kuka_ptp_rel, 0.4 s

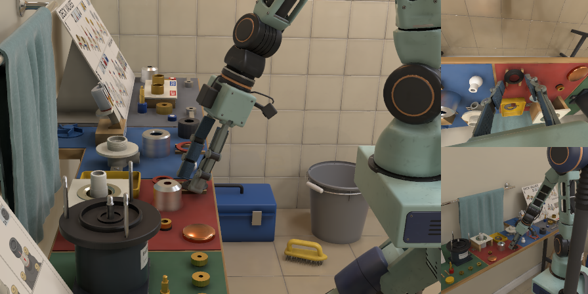R joints 34 8 20 141 46 15 -75, 425 -38 29, 40 13 -91, -30 95 0, 55. Torso joints 218. Base. Camera 466 1103 521, -7 -93 -36, -100 7 3

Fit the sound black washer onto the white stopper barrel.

PTP_REL {A1 -15.99, A2 3.25, A3 -10.60, A4 -14.05, A5 -39.32, A6 20.74, A7 31.66}
GRIP(58.4)
